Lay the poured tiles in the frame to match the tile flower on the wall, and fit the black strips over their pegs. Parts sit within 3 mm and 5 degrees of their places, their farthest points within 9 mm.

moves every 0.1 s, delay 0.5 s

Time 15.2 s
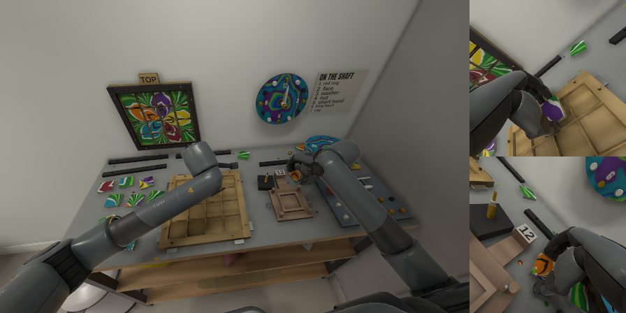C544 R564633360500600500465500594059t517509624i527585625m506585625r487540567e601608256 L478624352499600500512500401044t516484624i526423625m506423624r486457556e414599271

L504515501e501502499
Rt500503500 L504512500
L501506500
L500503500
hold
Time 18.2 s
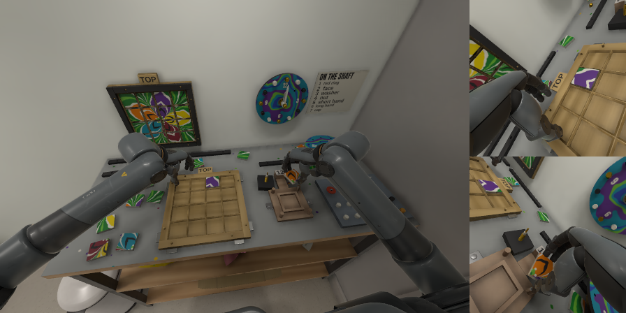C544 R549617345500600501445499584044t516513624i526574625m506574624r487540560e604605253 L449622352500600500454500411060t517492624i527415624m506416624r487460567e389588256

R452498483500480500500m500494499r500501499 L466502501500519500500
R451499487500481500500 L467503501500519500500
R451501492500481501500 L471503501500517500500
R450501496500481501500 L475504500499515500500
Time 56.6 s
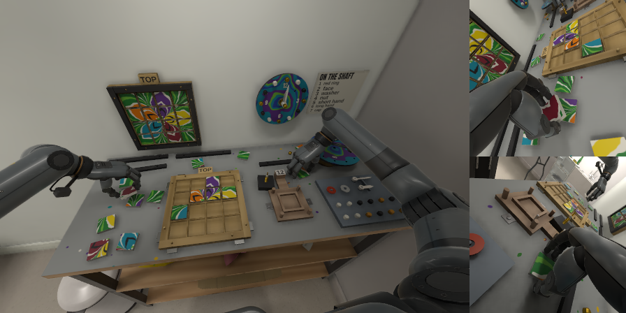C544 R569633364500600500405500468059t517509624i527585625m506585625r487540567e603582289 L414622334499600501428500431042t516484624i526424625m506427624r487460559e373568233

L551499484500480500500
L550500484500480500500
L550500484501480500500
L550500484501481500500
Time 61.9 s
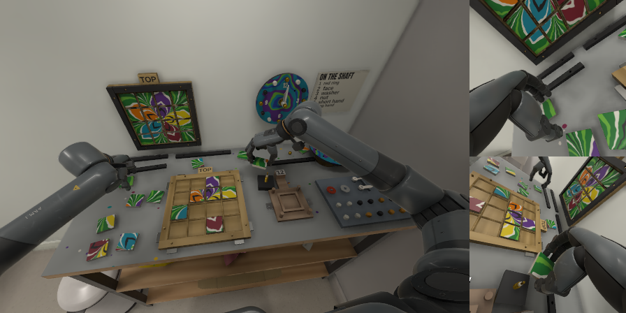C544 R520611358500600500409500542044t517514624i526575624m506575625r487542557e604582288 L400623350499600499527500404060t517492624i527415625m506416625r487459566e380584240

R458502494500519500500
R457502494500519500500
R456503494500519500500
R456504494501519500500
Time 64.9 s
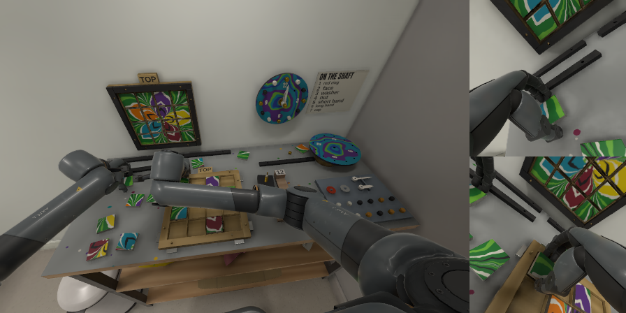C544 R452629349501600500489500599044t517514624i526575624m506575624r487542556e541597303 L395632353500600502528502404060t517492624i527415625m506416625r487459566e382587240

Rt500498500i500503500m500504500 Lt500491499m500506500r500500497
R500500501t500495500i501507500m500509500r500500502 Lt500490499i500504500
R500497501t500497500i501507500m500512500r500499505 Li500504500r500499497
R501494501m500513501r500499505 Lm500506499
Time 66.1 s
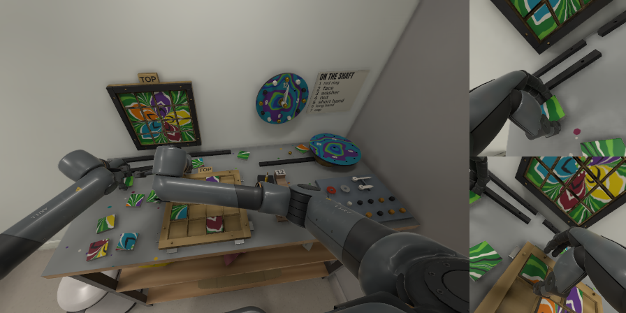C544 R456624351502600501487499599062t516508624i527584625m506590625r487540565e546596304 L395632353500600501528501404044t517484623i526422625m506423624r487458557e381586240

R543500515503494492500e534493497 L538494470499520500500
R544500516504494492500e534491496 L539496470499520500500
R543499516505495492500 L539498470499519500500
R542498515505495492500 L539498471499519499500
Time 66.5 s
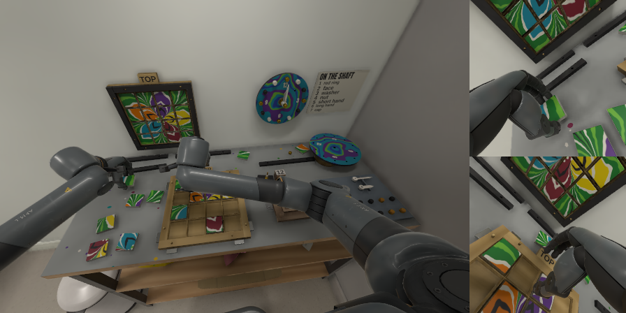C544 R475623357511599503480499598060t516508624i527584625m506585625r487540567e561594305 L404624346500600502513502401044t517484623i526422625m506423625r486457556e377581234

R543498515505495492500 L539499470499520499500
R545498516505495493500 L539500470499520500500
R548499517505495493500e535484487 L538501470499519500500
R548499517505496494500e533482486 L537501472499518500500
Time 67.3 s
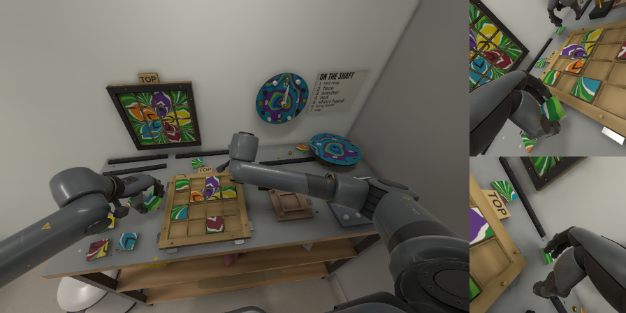C544 R514622371532593520463493593060t516508624i527584625m506585625r487540567e591585298 L438621320499600501456501410044t517484623i526422625m506423625r486457556e374575225

R516500505501499499500 L513500492500506500500e545581489
R517500506501499498500 L512500492500506500500e562583488
R526501509501499498500 L511502491500509500500e551556493
R539502513502499498500 L511503490500514501500t502489499m500507499e522521499
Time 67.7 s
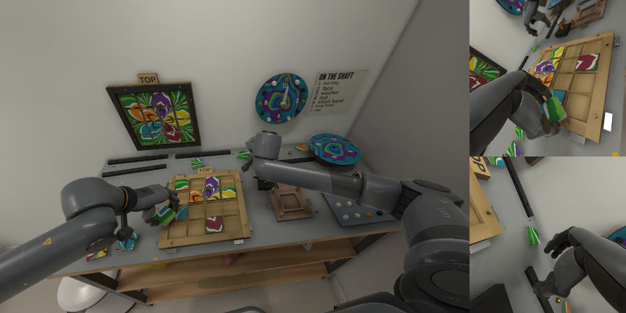C544 R529622376537589525458492590060t516508624i527584625m506585625r487540567e599581294 L448622312499600501440501420044t517484623i526422625m506423625r486457556e375579224

R549503516 L508503492499523501500e499499509
R550502517501499499500 L504502497499533500500e490490520
R544504517 L500501500500538500500e489489526
R536505516501500499500 L499500501500537500500
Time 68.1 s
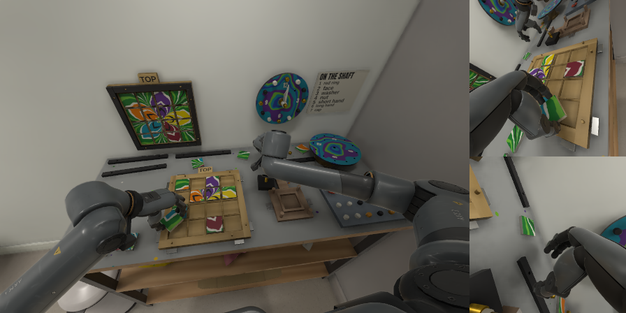C544 R536621378539588527457491590060t516508624i527584625m506585625r487540567e603578291 L454622308500600501433501426044t517484623i526422625m506423625r486457556e396609219

R530506515 L499499501499526499500
R528507515501500499500 L499499500499512499500
R524507516501500498500
R519509516501500498500
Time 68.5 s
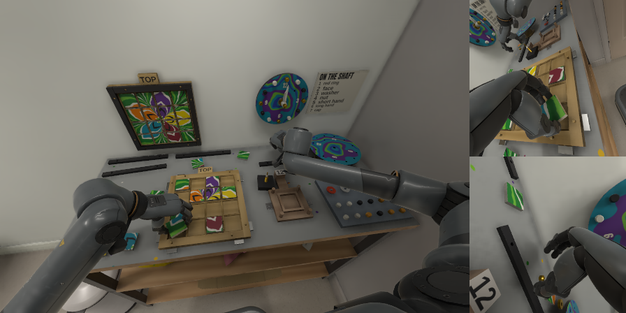C544 R557622385540587529455491589060t516508624i527584625m506585625r487540567e611571285 L456624306500600501409500458044t518484624i526422625m506424625r486457556e394607226

R512508514
R506506510501500499500 Lt499489498i500505499
R502504505
hold
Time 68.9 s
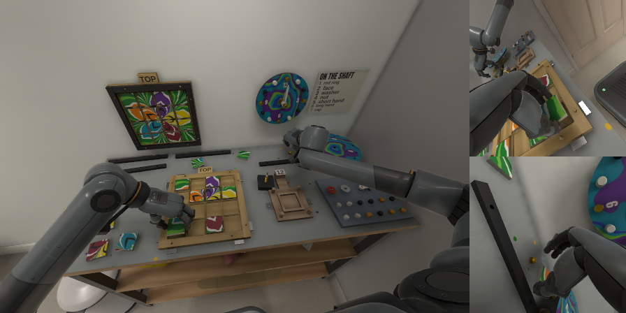C544 R569625391541586530455490589060t516508624i527584625m506585625r487540567e612570283 L456623305500600501401501488044t518484624i526422625m506424625r486457556e393605232

hold
R500500500
R504502502 L500502501500501500500
R507505503 L500506501
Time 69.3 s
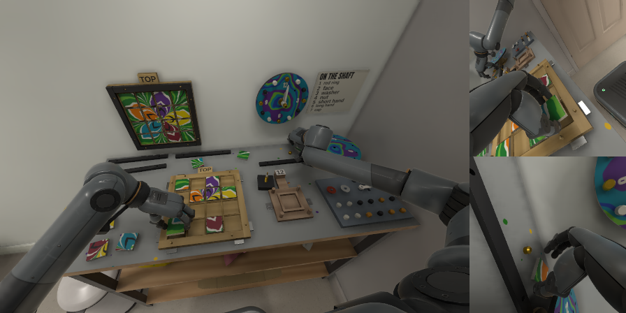C544 R575628397543585531455491589060t516508624i527584625m506585625r487540567e610572285 L456623306500600501401501488044t517484624i526423625m506424625r486457556e393605232

R508507504 L500510501500502500500
R508507504 L500512501
R505506502 L500510501t502489499i500504500m500507498
R502504501 L500506500
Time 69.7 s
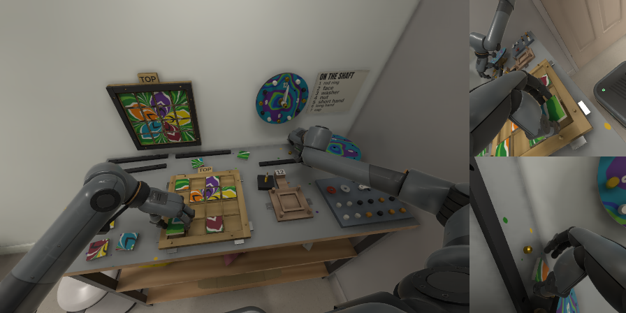C544 R576629398543585531455490589060t516508624i527584625m506585625r487540567e610573285 L456624306500600501401500489044t516484623i526423624m506424625r486457556e393605232

R501502500
L500501500
Rt501501500
hold
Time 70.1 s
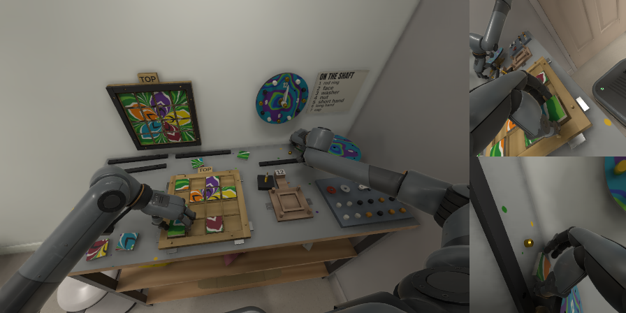C544 R579631399543585531455490589060t516508624i527584625m506585625r487540567e609574285 L456628306500600500400500491044t516484623i526423624m506424625r486457556e393606231

R501502500499499500500t501503500i500497500m500497500
R500502500498499499500t501508500i499492500m500491500
R499502500498500498500t501502500i500496500m500495500
Rt501505500m500498499r500500499
Rt501509499i500495500m500497499r500500497
Rt501512499i500494500m500496499
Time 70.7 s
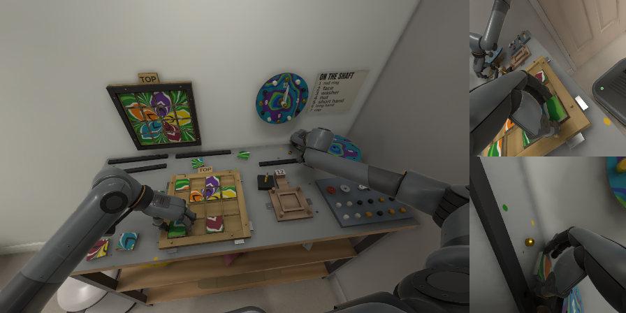C544 R579632399543585531455491589059t516509623i527584625m506585625r487540567e609574286 L456629306500600501400500491044t517484624i526423625m506424625r486457556e394606232

Ri499493499r500500497
Rt500508499i499492499m500496499r500500497
R500502500i499491499r500500497
R500500500m500497500r500500497
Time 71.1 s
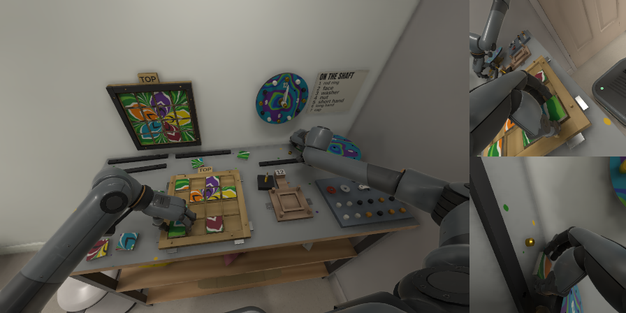C544 R579632399545584530454493589050t517514624i527581625m506579624r487540566e609573286 L456629306500600501400500491044t517484624i526423625m506424625r486457556e394606232

R500499499t501508499r500500497
R498497499500502501500i499490499m500498500
R496495498500504501500r500501497
R495493498501504502500t502509499
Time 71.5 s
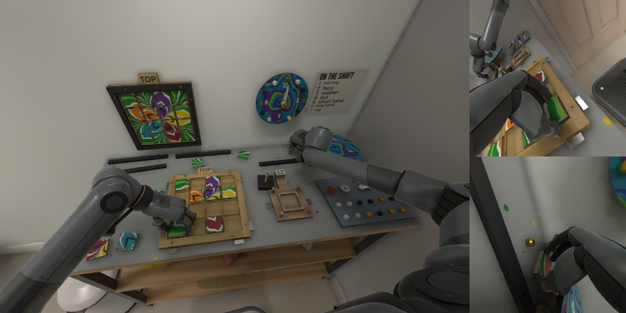C544 R579632399544584530454493589041t517520623i527580625m506575624r487540563e609574286 L456629306500600501400500491044t517484624i526423625m506424625r486457556e393606232

R495492498501504502500
R497495498r500501499
hold
hold
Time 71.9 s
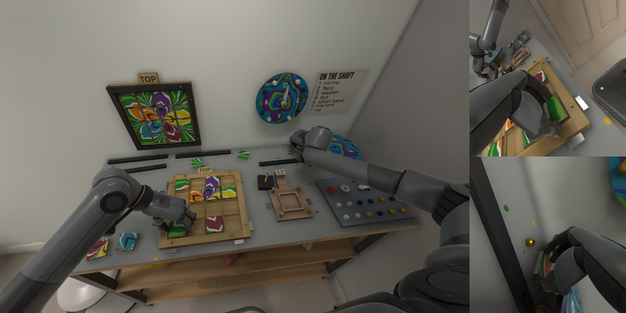C544 R578631399544585529455493589040t516520623i526579625m506572623r487540559e609573286 L456629306500600501400500491044t517484624i526423625m506424625r486457556e393606232

R499498499500501501500 Lt500492499i500503500m500505499
R496495496501503501500 Lt500497500i500501500m500502500
R493492492501504502500 Lt500501500i500499500m500499500
R491491487500505502500e504494497 Li500499500m500499500
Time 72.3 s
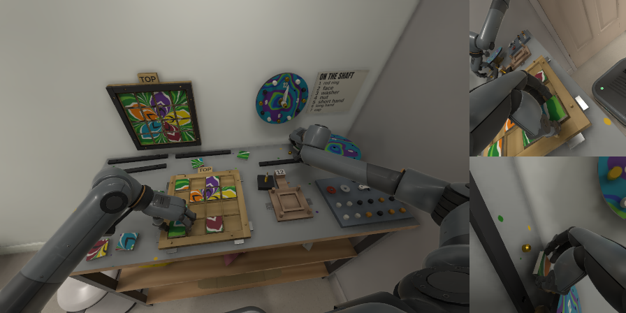C544 R576629398544586527460491591039t517519623i526579625m506571623r487542557e609573286 L456629306500600501400500491044t517484624i526423625m506424625r486457556e393606232

R490492479499504501500 Lt500502500i500498500m500498500
R490495473499502500500 L499500500t500503500i500498500m500498500
R491497470499503498500 L499495500t500507500i501494500m500494500r500501502
R492497470499504498500 L497489501501502500500t500509500m500494500r500501505
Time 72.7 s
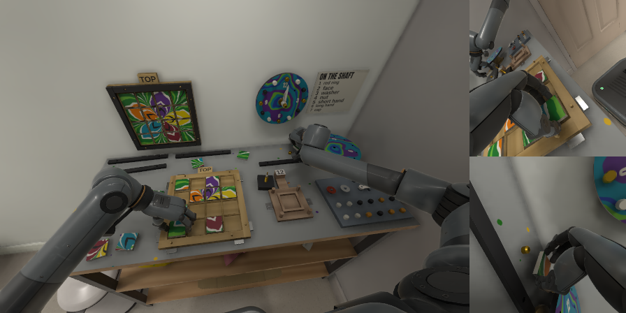C544 R575627396543586527464489593039t517519623i526579625m506571623r487542557e609573285 L456629306500600501400500491045t517485624i526422625m506423625r486457556e393606232

R492498470498505498500 L489487502501507500500t499508500r500503506
R493500470498505497500 L480489502500512500500i500499500r500502506
R494504470499505497500 L474491502499516500500t499500500r500501505
R495508472499506498500 L471493502499519500500t500498500r500500504
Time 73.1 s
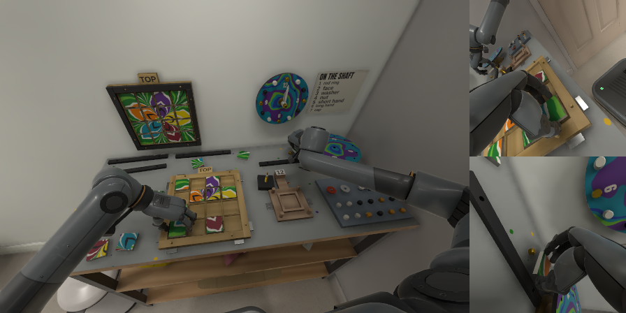C544 R571624385545586524469490594039t517519623i526579625m506571623r487542557e613570282 L456628306500600500400500491050t518486624i527419625m506420625r486458557e393605232

R498512477499506499500 L470495503500520500500
R499514484499504499500 L469497503500519501500t500498500e486477511
R500512490 L469499503499519501500e480468511
R501507496500502500500 L469499503499519501500e481466511
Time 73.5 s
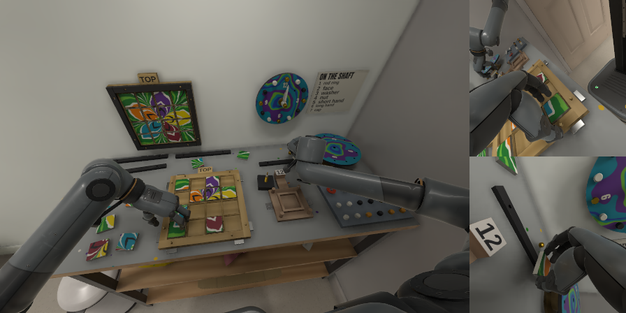C544 R568625372549585519475492597039t517519623i526579625m506571623r487542557e615570278 L449623307500600501400500507062t517494624i527415625m506415625r487460564e391602235

R501506498 L469499502499519500500e485468510
R500505500 L469499502500519500500e488469509
R500503500 L469500503500519500500e490470510
L469501503500519501500e493473511
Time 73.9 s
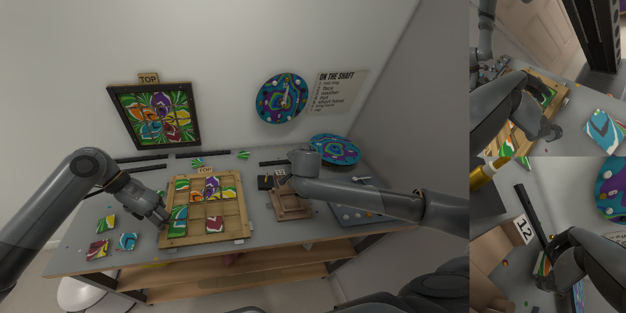C544 R567630364551585515481494598039t517519623i526579625m506571623r487542557e615572276 L435622308500600501407499536060t517492624i527415625m506415625r487460566e384592240

L469501503500519501500e495475510
L470501502500519500500e496476509
L470501502500519500500e497477509
L470502503500518501500e499480510
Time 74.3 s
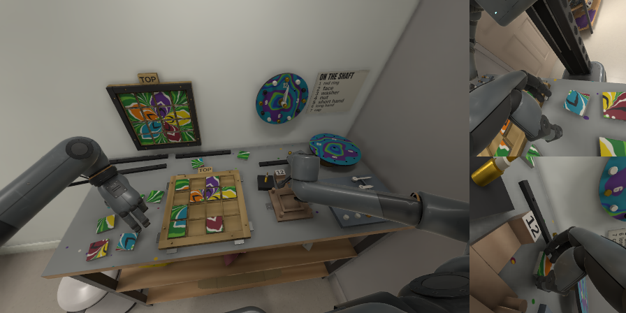C544 R567632364551585515483493598039t517519623i526579625m506571623r487542557e615573276 L422622309500600501421500562060t517491624i527415625m506415625r487460566e379578244

L472503503500517501500e500485508
L477505502500515500500e500488506
L484505501500510500500e500491504
L490505501500506501500e500494502
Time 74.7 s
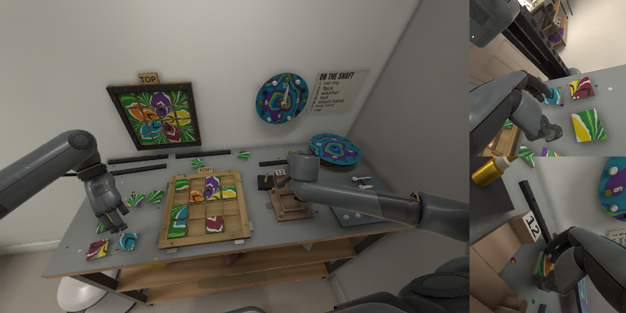C544 R567632364551585515483493598039t517519623i526579625m506571623r487542557e615573276 L409622311500600501442499582060t517491624i527415625m506415625r487460566e377568248

hold
hold
L500500500500500500500
hold
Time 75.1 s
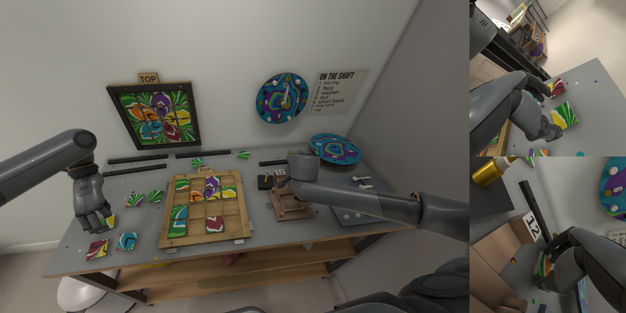C544 R567632364551585515483493598039t517519623i526579625m506571623r487542557e615573276 L399624311500600501460499592059t517491624i527415625m506415625r487460566e377563251

L500502500
L501508501e501499502
L501515502499500499500e503499507
L501517502e503501507
R500501500 L500515501
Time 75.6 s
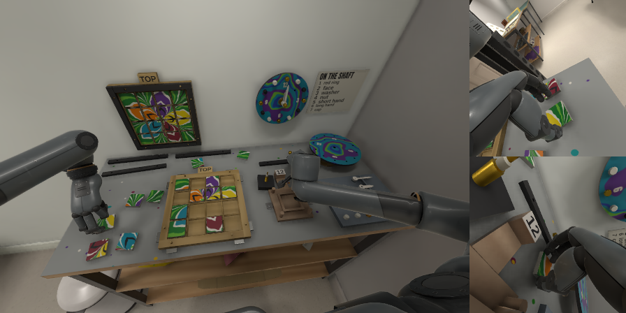C544 R567631364551585515483493598039t517519623i526579625m506571623r487542557e615573276 L397625312499600501464499593059t517491624i527415625m506415625r487460566e377561251

L500510500
L501506500
L501503500
hold
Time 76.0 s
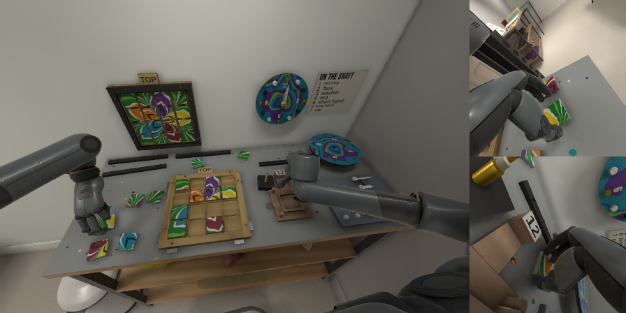C544 R567632364551585515483493598039t517519623i526579625m506571623r487542557e615573276 L398630312500600500464500593059t517491624i527415625m506415625r487460566e378562253

hold
Rt501505499i499496500 L500502500t500495500i500504500m500505500
Rt500501500i500501500
Rt500499500m500501500 Li500504500
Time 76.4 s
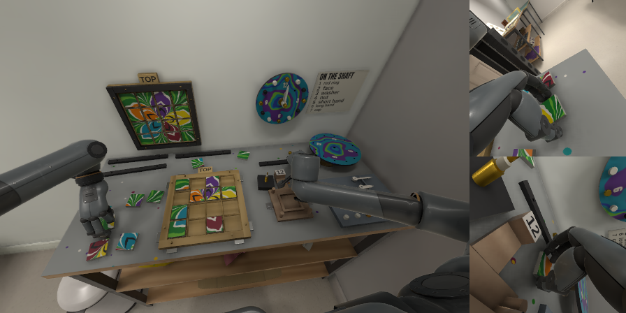C544 R567632364551585515483493598039t517519623i526579625m506571623r487542557e615573276 L398633312500600500464500593060t517491624i527415625m506415625r487460566e378563254

Rt500498500i500502500m500502500 Lt500495500i500505500m500505500
Rt500498500i500502500m500503500 Lm500505500
R500500501t500497500i500503500m500504500 Lt500495500i500505500m500505500
R500496500499499501500t501491500i501510500m500510501r500499504 Li500505500m500505500
R501492500499499502500i501511500m500510501r500499505 Lt500495500i499506500m500505500
R502490501498499507500t500494500i500505500r500500506e506483496 L501501500t501500500m500499500
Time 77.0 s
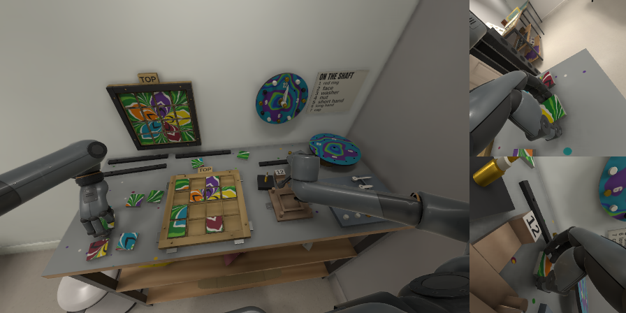C544 R567632364551585515483493598042t516518624i527580625m506572623r487542557e615573276 L398633312500600500464500593053t517489624i527419625m506420625r487460566e378563254

R503491502496497512500t500498500i500498500r500499506e509476492 L501499500i499506500m500499500
R505493502495496515500i500495500r500499505e510472489 L502493500t500496499i500502499m500502499
R506494502494496517500 L505487501500499500500t500491499i500503499m500505499r500500499e499490501
R506493502493496518500 L519482503500493500500t500486499i500504499m500506499r500500497e500486504
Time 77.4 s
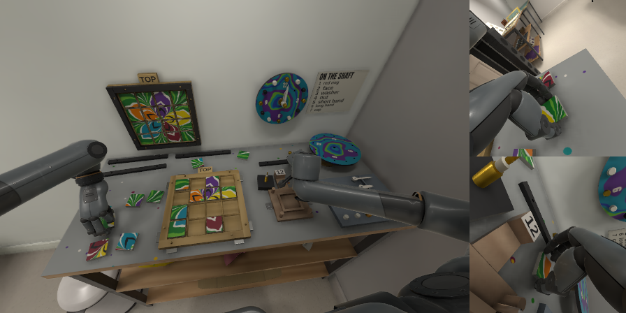C544 R567630363550586515482494598057t517511624i527588625m506581624r487541560e616572275 L397633312500600500464500593047t517487624i526423625m506425625r487460566e378563254

R505494501493497517500 L534481504500487500500i500506499e501490505
R505496502494497516500 L544484505500483500500m500506499r500500497e502495506
R504497502495497514500 L548489506500481499500t501489499r500500497e503499507
R503498502496498510500 L550493507500481499500e503501506
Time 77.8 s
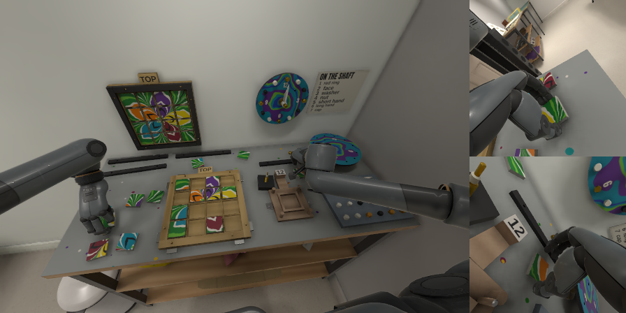C544 R568627364530595510478497597060t517509624i527585625m506584624r487540566e620560271 L399630312500600500463500593045t517487623i526425625m506425624r487460566e378561254

R502499501498499506500 L550495507500481500500r500500497e504505507
R501500500 L551496507500481500500e504508506
L551497507501480499500r500499497
L551498507501480499500
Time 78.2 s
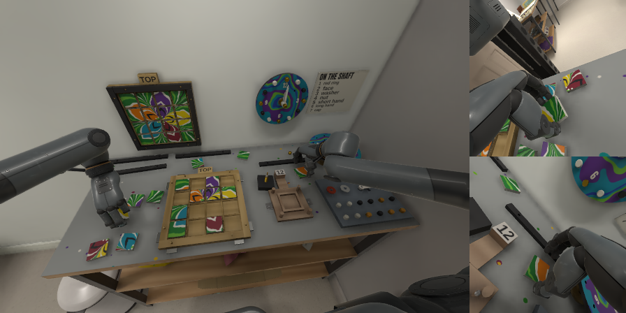C544 R569626365509600503474499596059t517509624i527585625m506584624r487540566e621552269 L414624314500600500445500584044t516486624i526425625m506425625r487460563e378558255

L550499507500481499500
L551499507501481499500r500499499
L551500507501480500500
L551500507501480500500e510503514
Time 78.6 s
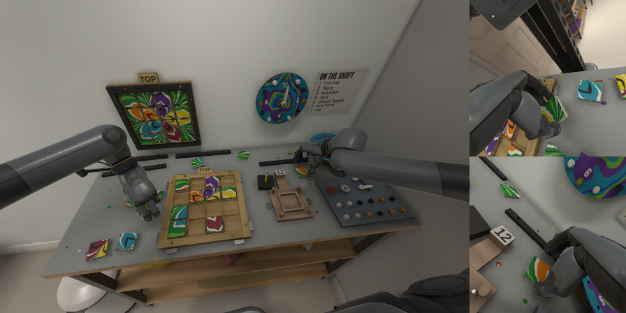C544 R570625365501600500472500596059t517509624i527585625m506584624r487540566e621549268 L439621318500600500421500562044t516486624i526425625m506426625r487460559e381561259

L551501507501480499500r500499499e511501515
L551501507501481499500e514503517
L550502507501481500500e517508518
L548502507501482500500e518507518
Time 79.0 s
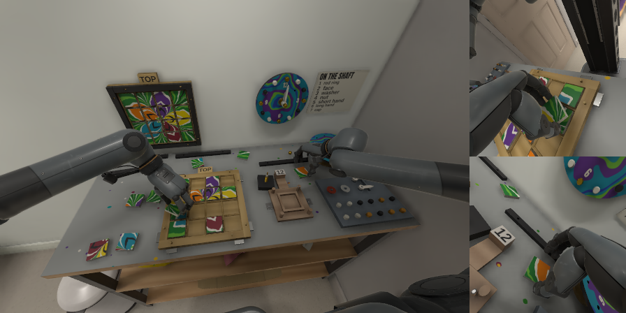C544 R570625365501600500472500596059t517509624i527585625m506584624r487540566e621549268 L460621320500600500407500536044t516486624i526425625m506426625r487458557e384564264

L543503506501483499500
L532504504502488499500
L520504502502492500500
L509503501501496500500
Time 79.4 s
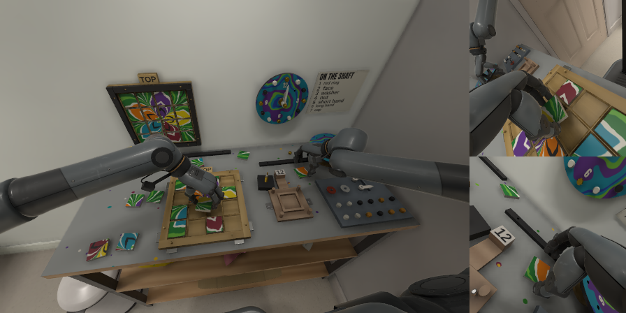C544 R570625365501600500472500596059t517509624i527585625m506584624r487540566e621549268 L483621323500600500400500508044t516486624i526425625m506426625r486457557e391565272

hold
hold
hold
R500506500 L500502501500502500500
